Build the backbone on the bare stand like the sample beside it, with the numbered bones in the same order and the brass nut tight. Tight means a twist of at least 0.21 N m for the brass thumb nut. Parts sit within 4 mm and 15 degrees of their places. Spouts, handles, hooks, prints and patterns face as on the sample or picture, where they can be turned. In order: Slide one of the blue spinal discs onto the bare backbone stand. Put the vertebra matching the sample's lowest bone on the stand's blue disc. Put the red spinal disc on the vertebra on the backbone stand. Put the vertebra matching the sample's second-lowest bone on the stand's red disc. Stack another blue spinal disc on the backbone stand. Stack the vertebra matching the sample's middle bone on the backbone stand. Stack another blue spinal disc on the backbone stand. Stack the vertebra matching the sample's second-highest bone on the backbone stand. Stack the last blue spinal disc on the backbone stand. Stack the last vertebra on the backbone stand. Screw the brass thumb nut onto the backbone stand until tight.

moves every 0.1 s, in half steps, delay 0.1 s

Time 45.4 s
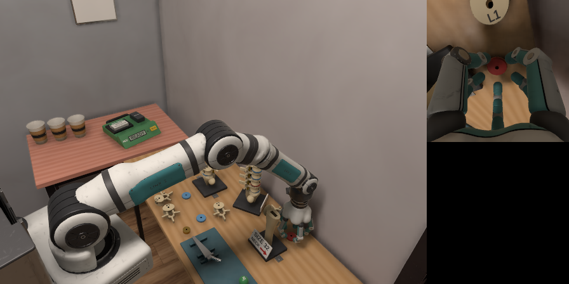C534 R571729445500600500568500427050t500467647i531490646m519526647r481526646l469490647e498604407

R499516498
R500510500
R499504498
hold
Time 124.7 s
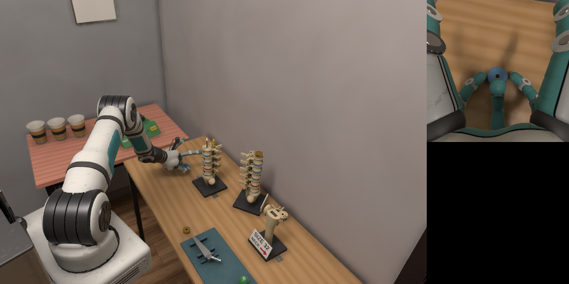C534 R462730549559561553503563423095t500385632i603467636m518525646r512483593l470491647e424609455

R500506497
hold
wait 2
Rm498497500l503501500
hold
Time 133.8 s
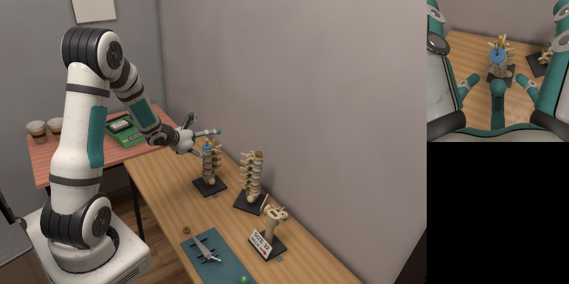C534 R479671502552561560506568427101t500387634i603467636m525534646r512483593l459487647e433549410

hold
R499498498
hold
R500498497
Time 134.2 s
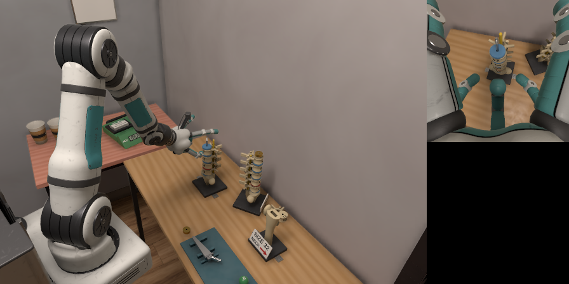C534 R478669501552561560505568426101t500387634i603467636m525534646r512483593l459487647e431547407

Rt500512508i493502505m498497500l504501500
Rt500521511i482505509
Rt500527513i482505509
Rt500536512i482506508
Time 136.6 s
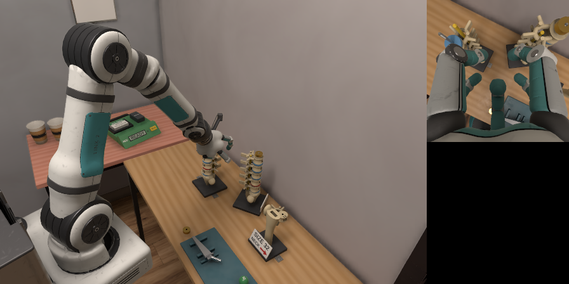C534 R502668485533580550516548414050t500461647i537488647m523532646r512483593l463488646e441544396

R521498481501492502500
R522496480501494502500
R521498481500494500500
R519496482498492501500
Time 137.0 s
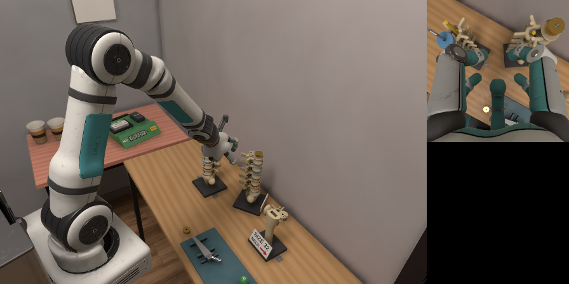C534 R506668482530580551519548414050t500461647i537488647m523532646r512483593l463488646e443544394

R533498474500488503500
R560500457501480504500
R580504443504474505500
R589512441505472506500
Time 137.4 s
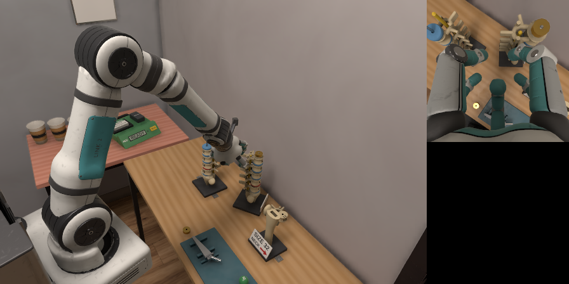C534 R516668475522581555528548417050t500461647i537488647m523532646r512483593l463488646e447545393

R588520450507470505500
R590530461508470504500
R590540474510472502500
R590550487510474502500
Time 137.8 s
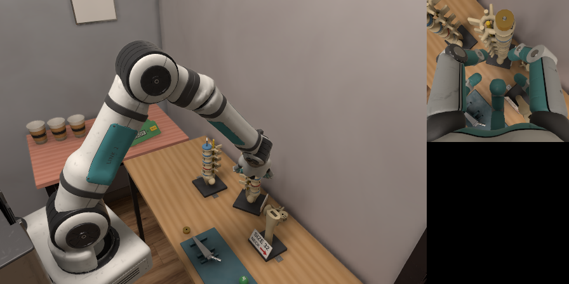C534 R537675466504578563546554430050t500461647i537488647m523532646r512483593l463488646e469555392

R587556499508474501500
R586560505508474501500
R579562503510478500500
R570568498512482498500
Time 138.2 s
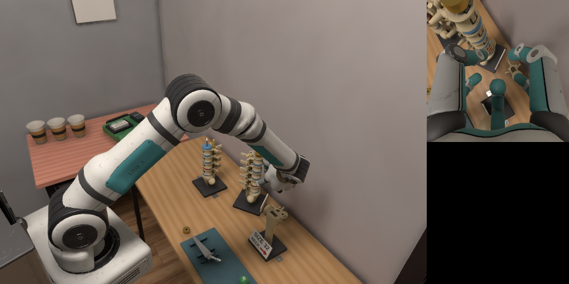C534 R553686466492574567556559441050t500461647i537488647m523532646r512483593l463488646e485570395

R555570492513486497500
R542574485515492496500
R529572482515500496500
R518568481513504494500
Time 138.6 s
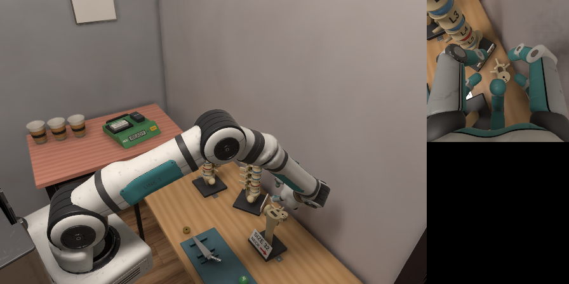C534 R564702464487568572562563453050t500461647i537488647m523532646r512483593l463488646e498590394

R510564484512504493500
R506560488511506494500
R502552496506504495500
R499540506
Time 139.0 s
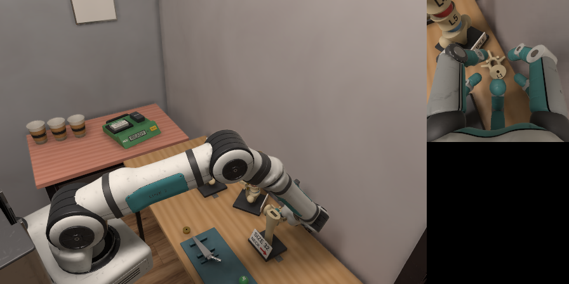C534 R567715462491562578563564456050t500461647i537488647m523532646r512483593l463488646e504602392

R498524510
R498510504500502500500
hold
hold
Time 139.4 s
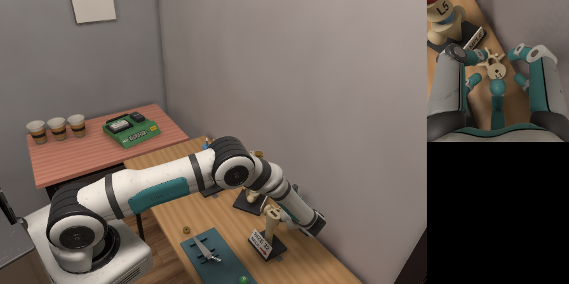C534 R567720463492561578563564456050t500461647i537488647m523532646r512483593l463488646e505607393

hold
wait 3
R496496501
hold
R497498503
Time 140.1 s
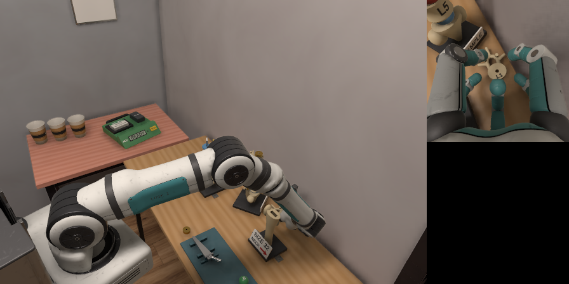C534 R567720463493562578563564456050t500461647i537488647m523532646r512483593l463488646e505607393

hold
hold
R498506504
R498514510
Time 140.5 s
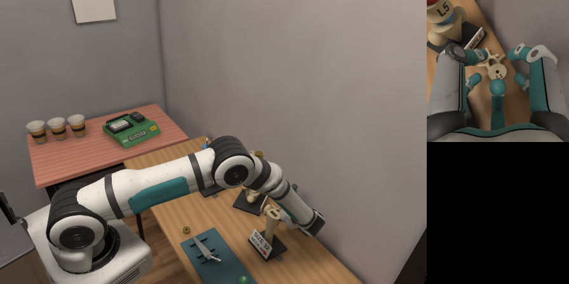C534 R567720463493562578563564456050t500461647i537488647m523532646r512483593l463488646e505607393

R497522513
R496522511500498497500
R496524508
R498522504
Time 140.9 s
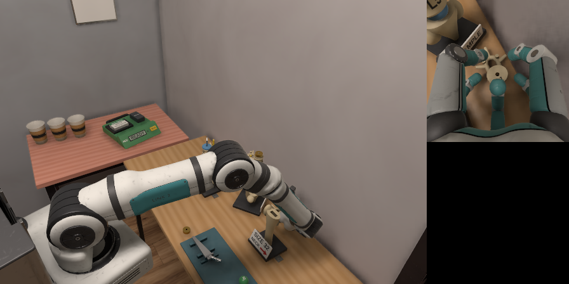C534 R566725466492562578564564456050t500461647i537488647m523532646r512483593l463488646e505611395

R498518504
R500512503
hold
R497500500
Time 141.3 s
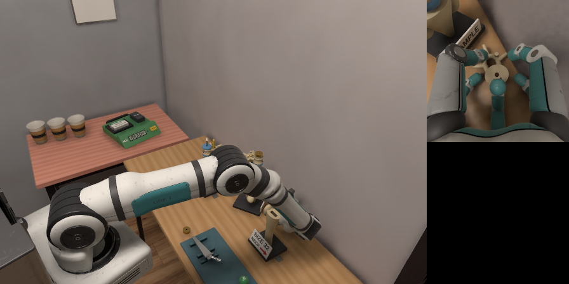C534 R566729467492562578564564456050t500461647i537488647m523532646r512483593l463488646e505615396

hold
hold
R499498498m494492500l510504500
Rm495493502l508503502
Rm495493502l508503502
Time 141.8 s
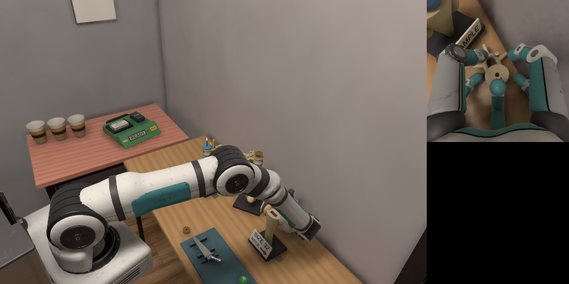C534 R566729467492562578564563456047t500461647i537488647m521529647r512483593l467489647e505615396

Rm495493501l508503501
Rm495493501l508503501
Rm495493501l508503501
Rm495493500l508503500
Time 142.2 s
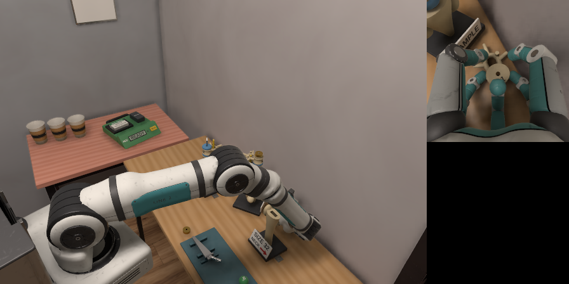C534 R566729467492562578564563456042t500461647i537488647m517522650r512483593l474491650e505616396

Rm494494500l508503500
Rm493495500l507504500
Rm492496500l507506500
Rm490496499l508508499
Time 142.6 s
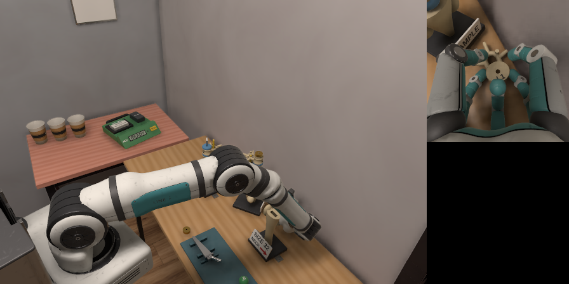C534 R566729467492562578564563456041t500461647i537488647m517521652r512483593l475490653e505615396

Rm488494498l509509498
R497498500
R497490500
R497474500
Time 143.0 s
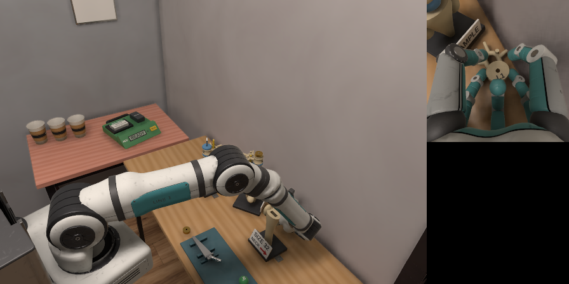C534 R566729467493561579564563456041t500461647i537488647m516521654r512483593l475491654e505615396

R499442498498500501500
R499410496497498503500
R498394491494498505500
R497390490492500506500
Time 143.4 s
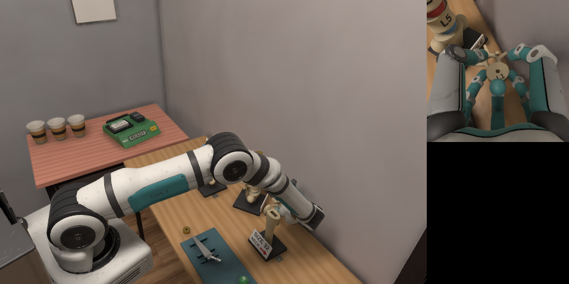C534 R566715466491563577563564456042t500461647i537488647m514523655r512483593l474493655e504606395

R494390489495506507500
R487390490497512505500
R480392491500518503500
R473394496500524500500
